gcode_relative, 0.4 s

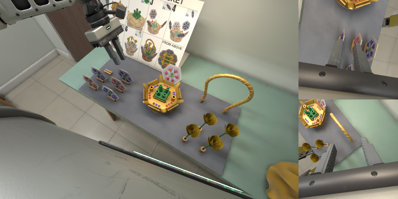R 386 -232 315, 34 41 -85, 77 -64 0, 50. L 419 244 154, -16 -40 -90, -98 20 9, 22. Base. Head 19 60. Camera 103 22 504, 47 16 -87, 32 -95 0

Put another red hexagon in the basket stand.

T2 G91 G1 X-31.5 Y37.1 Z-16.4 A0.0 B-4.8 C-0.5 S22.3
